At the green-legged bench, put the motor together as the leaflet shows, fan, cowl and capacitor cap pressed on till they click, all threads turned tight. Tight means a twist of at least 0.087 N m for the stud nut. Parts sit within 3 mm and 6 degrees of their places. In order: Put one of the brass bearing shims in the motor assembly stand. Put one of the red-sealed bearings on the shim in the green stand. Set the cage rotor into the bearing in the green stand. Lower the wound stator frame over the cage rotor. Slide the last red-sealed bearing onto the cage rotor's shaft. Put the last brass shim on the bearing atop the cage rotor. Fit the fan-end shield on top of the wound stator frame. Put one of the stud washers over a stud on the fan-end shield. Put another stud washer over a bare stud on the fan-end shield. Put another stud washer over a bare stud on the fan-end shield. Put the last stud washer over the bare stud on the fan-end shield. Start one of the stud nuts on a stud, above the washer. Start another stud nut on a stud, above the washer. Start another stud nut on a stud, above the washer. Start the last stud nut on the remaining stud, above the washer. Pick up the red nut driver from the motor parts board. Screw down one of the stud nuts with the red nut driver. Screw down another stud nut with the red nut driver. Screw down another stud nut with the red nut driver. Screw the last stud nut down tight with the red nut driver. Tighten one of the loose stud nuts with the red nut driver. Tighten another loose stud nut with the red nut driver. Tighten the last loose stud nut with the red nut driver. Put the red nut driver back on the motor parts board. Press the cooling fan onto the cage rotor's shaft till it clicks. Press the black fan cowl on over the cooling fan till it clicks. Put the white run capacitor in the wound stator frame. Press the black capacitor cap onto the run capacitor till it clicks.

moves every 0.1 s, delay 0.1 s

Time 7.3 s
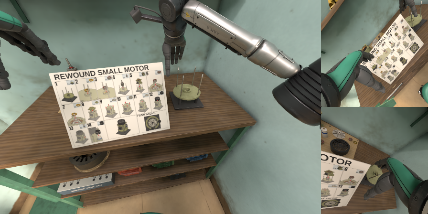C541 R514545364501600500513500599096t515488623i521606624m504606625r487607622l472604602e574527292 L432523312501600501487501401096t515512623i521394624m504394625r487393622l472396602e377525243 E507537

hold
R500497499e501495499 L500497499e500497499
R500491499e502483497 L500492499e500491498
R500483499e502471494 L500484499e500484497
R500476499501500500500e501465493 L500477498e500482503
R500471498e499463493 L500472498501500500500e501485512
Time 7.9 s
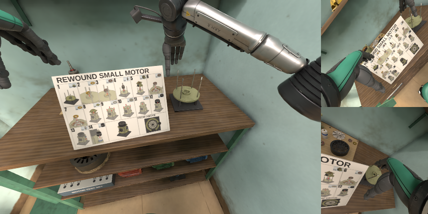C541 R514544365501600500513500599096t515488623i521606624m504606625r487607622l472604602e575523291 L432522313501600501487501401096t515512623i521394624m504394625r487393622l472396602e377525243 E507537

R500474499e499467493 L501474500e501485511
R500479500e498471494 L501478501e501482506
R500481501e498473495 L500480501e500480502
R500480501e498473495 L500479500e501482504
R500480500e498475496 L500480500e501482503
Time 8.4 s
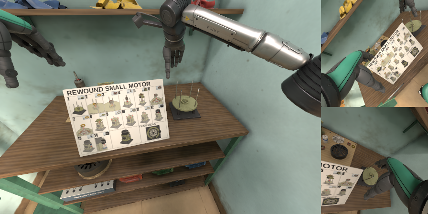C539 R514543368501600500513500599096t515488623i521606624m504606625r487607622l472604602e575520292 L433522316501600501487501401096t515512623i521394624m504394625r487393622l472396602e378530251 E507537

R500481499e499476496 L501480500e501483504
R500482500e499478497 L500482500e500482501
R500483501e499478497 L500482500e501483502
R500482501e499477497 L500482501e501484503
R501481500e499476497 L501481501e501482503
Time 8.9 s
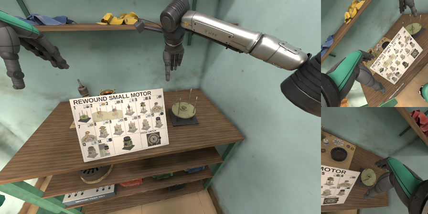C538 R515544371501600500513500599096t515488623i521606624m504606625r487607622l472604602e574518292 L433523319501600501487501401096t515512623i521394624m504394625r487393622l472396602e379531255 E507537

R500482500e499476497 L501482501e501483504
R500486500499500500500e500479498 L500485500e500482497
R500492500e500483499 L500492500499500500500e497477485
Re501491499
Le500495495
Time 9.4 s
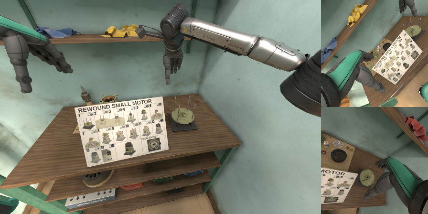C537 R515548372501600499513500599096t515488623i521606624m504606625r487607622l472604602e574517293 L433526321500600501488501401096t515512623i521394624m504394625r487393622l472396602e379533255 E507537

hold
hold
R500498500
Lm500502500
Li498500500m500519499r500511501l500502501
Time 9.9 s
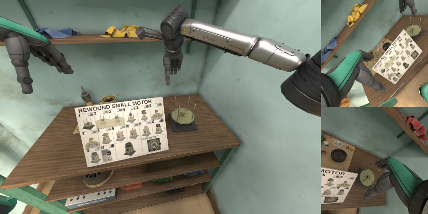C537 R515548372501600499513500599096t515488623i521606624m504606625r487607622l472604602e574517293 L433526320501600500487501401096t515512623i521394624m504394625r487393622l472396602e379531254 E507537

Li496500500m500544485r500542494l502524507
L500499500i495500500m502556462r502564467l506554496
Li496500500m502543456r503553448l507562469
Lm502520467r502526452l504540454
Ll502514464
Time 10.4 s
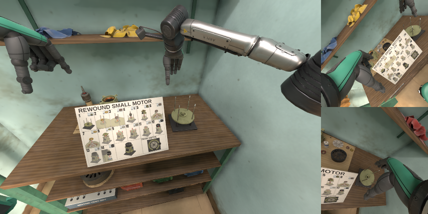C537 R515548372501600500513500599096t515488623i521606624m504606625r487607622l472604602e574517293 L433526321501600501487501401073t515512623i516395624m506454586r490460582l478457589e379531254 E507537

Lm500502493l501500484
Li500503501m500500495r500499497l501499493
R504498496 L501502503500499500500t500494501i500511501
R509497491 L503505509500498500500t500489502i500516500
R516495484 L506510518500497500500t500488501i500514496
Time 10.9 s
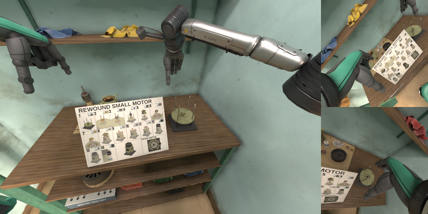C537 R515547372501600500513500599096t515488623i521606624m504606625r487607622l472604602e575517293 L433526321501600501488501401069t515511623i515399625m506457574r490460566l479461560e379532255 E507537

R523494479500499500500 L508514525500496500500t500489500i500512489
R528493474 L509517529501494500500t500490494i501512484
R529493472500498500500 L510518531501493501500t500489487i500507488
R529492470 L510519532501493501500t500488483i500503492
R530492470499499500500 L510520532500494500500t500495491i500501498
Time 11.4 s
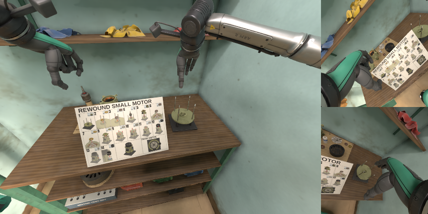C537 R528545359501600501511499599096t515488623i521606624m504606625r487607622l472604602e590516287 L437535335500600500498500400036t516490617i516422609m506457574r490460566l479461560e384540268 E507537

R530492470499499500500 L509520533500494500500t500495493i500501499
R529491471 L509520533501493500500t500496499i501505499m500500499r500500499l500500499
R529491471499498500500 L510519533501493500500t500499498i500501500m500500501r500500501l500501500
R530492470 L510519533501493500500t500500499i500499500
R530492470499498500500 L509519533501493500500m500500501r500500501
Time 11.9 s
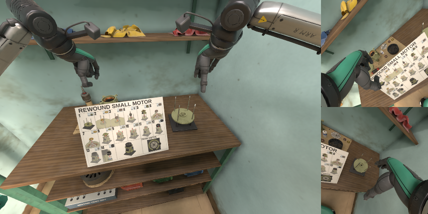C537 R542541344500600500509499600096t515488623i521606624m504606625r487607622l472604602e607517276 L442545352501600500509500400028t516483608i516425607m506457574r490460566l478461559e392546280 E507537

R530492470 L509519531501494501500
R529492470 L508518528501494501500
R529492471500499500500 L507515525501495500500
R529492471500498500500 L505511520501496500500
R530492470 L504508514501497500500
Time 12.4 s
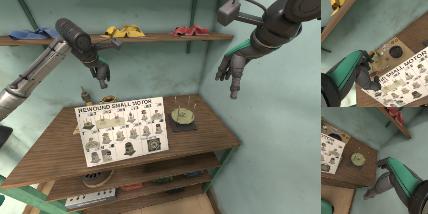C537 R555537331500600501508499600096t515488623i521606624m504606625r487607622l472604602e620519261 L446554365500600500518500402029t516484607i516423607m506457575r490460566l478461560e400550289 E507537

R530492470 L503506510
R529492471499499499500 L502504507500499500500
R529492471 L501502504500499500500
R529492471499498500500 L500500501
R529493471
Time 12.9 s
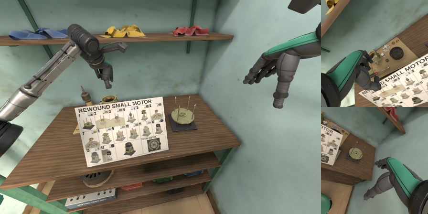C537 R570534316500600501505499600096t515488623i521606624m504606625r487607622l472604602e629523243 L447557371500600500522500402029t516484607i516423607m506457575r490460566l478461560e403551291 E507537

R529493471500499500500
R529492470500499500500
R529492471
R529492471499499500500
R529492471499498499500
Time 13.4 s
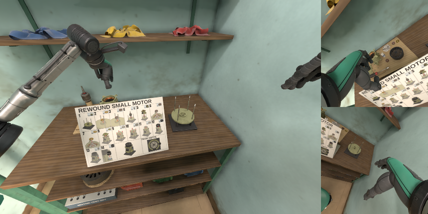C537 R587530299500600501503499600096t515488623i521606624m504606625r487607622l472604602e633528223 L447557370500600500522500402029t516484607i516423607m506457575r490460566l478461560e403551291 E507537

R529492471
R529493472500499500500
R526493474e497512476
R523494477500499500500e496511481
R518495482e496508488
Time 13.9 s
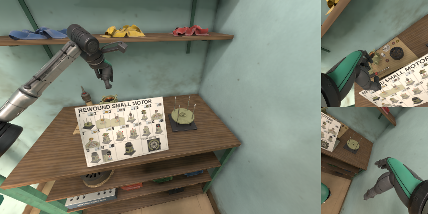C537 R599526286500600501501499600096t515488623i521606624m504606625r487607622l472604602e631534207 L447557370500600500522500402029t516484607i516423607m506457575r490460566l478461560e403551291 E507537

R514496487499499500500
R509498491
R506498494
R503499497
hold
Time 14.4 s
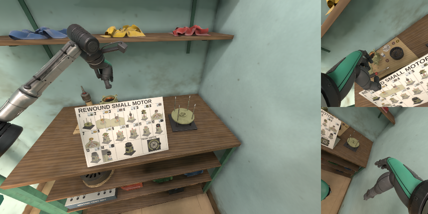C537 R606525279500600500499500600096t515488623i521606624m504606625r487607622l472604602e630537202 L447557370500600500522500402029t516484607i516423607m506457575r490460566l478461560e403551291 E507537

hold
R500500500
Le494492497
L500500500e489481495
Le487474494
Le488475493
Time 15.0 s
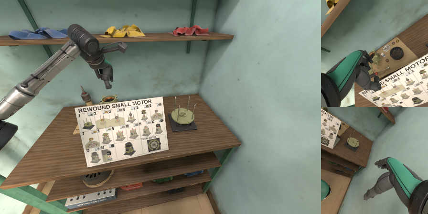C537 R606525279500600500499500600096t515488623i521606624m504606625r487607622l472604602e629537201 L447557371499600500522500402029t516484607i516423607m506457575r490460566l478461560e401548290 E507537

Le490474494
R500499500 L500500500e491476493
Le493477494
L500499500e494477494
Re500499498 Le496478494
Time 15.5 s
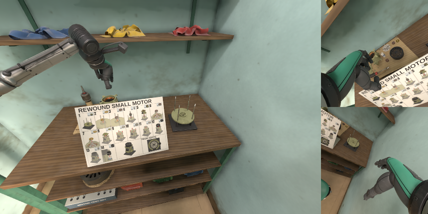C537 R606525279500600500500500600096t515488623i521606624m504606625r487607622l472604602e630537202 L447557371500600500522501402029t516484607i516423607m506457575r490460566l478461560e396535287 E507537

L500500499e497477494
Le498480495
Le499480495
Le500478495
L500501500499500500500e501476494
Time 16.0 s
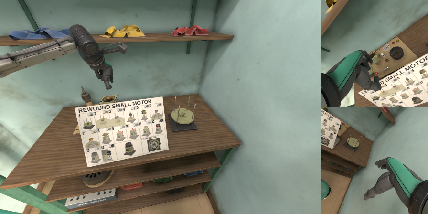C537 R606525279500600500500500600096t515488623i521606624m504606625r487607622l472604602e629537201 L447557371500600501522501402029t516484607i516423607m506457575r490460566l478461560e395524285 E507537

Le502478495
L499499500
hold
hold
hold
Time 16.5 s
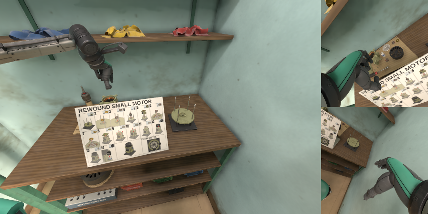C537 R606525279500600500500500600096t515488623i521606624m504606625r487607622l472604602e629537201 L447557371500600500522500402029t516484607i516423607m506457575r490460566l478461560e395516283 E507537

hold
B501500496
B505501486
B510503471
B514504457
L500502503 B518505444
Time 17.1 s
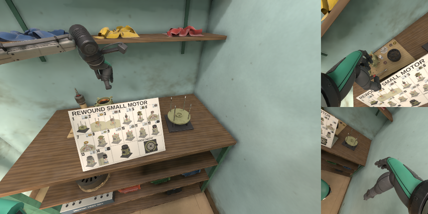C537 R606525279500600500500500600096t515488623i521606624m504606625r487607622l472604602e630537203 L447557371500600500522500402029t516484607i516423607m506457575r490460566l478461560e394517281 E507537

B522506434
B524506426
B525506423
B526506421
B526506423
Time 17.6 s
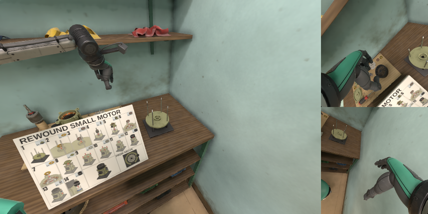C537 R606525279500600500500500600096t515488623i521606624m504606625r487607622l472604602e630537201 L447557370500600500522500402029t516484607i516423607m506457575r490460566l478461560e396516283 E507537

B524506429
B521506438
B517505448
B512503461
B507502476
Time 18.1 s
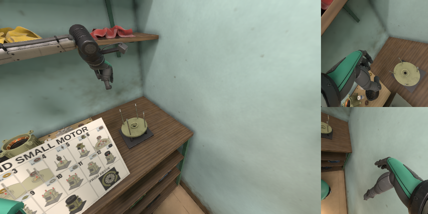C537 R606525279500600500500500600096t515488623i521606624m504606625r487607622l472604602e630537202 L447557370500600500522500402029t516484607i516423607m506457575r490460566l478461560e395516280 E507537

hold
hold
hold
hold
hold
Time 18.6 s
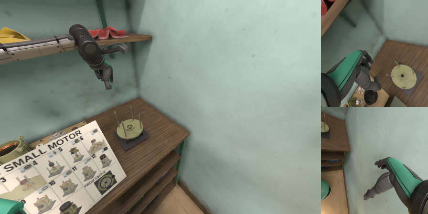C537 R606525279500600500500500600096t515488623i521606624m504606625r487607622l472604602e629537202 L447557371500600500522500402029t516484607i516423607m506457575r490460566l478461560e395516283 E507537

hold
hold
hold
hold
hold
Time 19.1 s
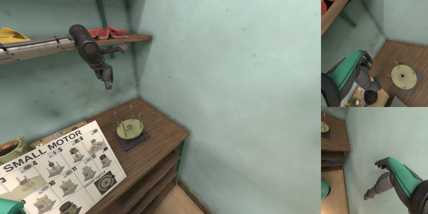C537 R606525279500600500500500600096t515488623i521606624m504606625r487607622l472604602e629537201 L447557370500600500522500402029t516484607i516423607m506457575r490460566l478461560e395516283 E507537

hold
E511501
E536502
E571503
E604505
E628506
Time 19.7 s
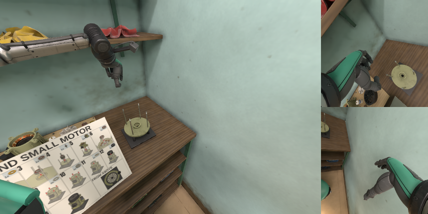C537 R611525268500600500510500599096t515488623i521606624m504606625r487607622l472604602e626537188 L463557376500600500511500401029t516484607i516423607m506457575r490460566l478461560e402516294 E514537

E636507
E627506
E602505
E565503
hold
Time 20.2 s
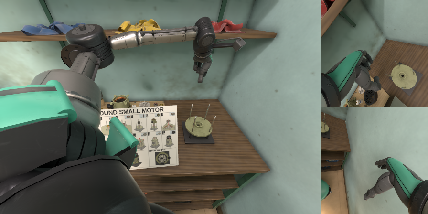C539 R614524196500600500568500573096t515488623i521606624m504606625r487607622l472604602e578536123 L560556372500600500450500414029t516484607i516423607m506457575r490460566l478461560e462516343 E550539

hold
hold
hold
hold
hold
L497505505500499500500
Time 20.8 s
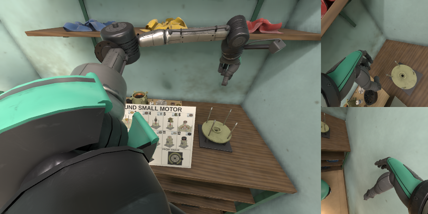C539 R609524184500600500576500565096t515488623i521606624m504606625r487607622l472604602e565536116 L576556364500600500440500420029t516484607i516423607m506457575r490460566l478461560e475516347 E557539

L494512510500498500500
L491520517500496500500
L489525521500495500500
L485531527500494500500
L483535531500493499500
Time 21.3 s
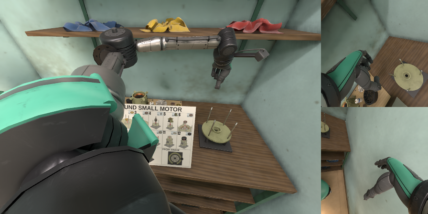C539 R609524184500600500576500565096t515488623i521606624m504606625r487607622l472604602e565536116 L573563370500600500444500417029t516484607i516423607m506457575r490460566l478461560e473519348 E557539

L482539533500493499500
L482540534501493500500
L482540534501492500500e496510501
L482540534501492500500e498509501
L481539534500492499500e500509501
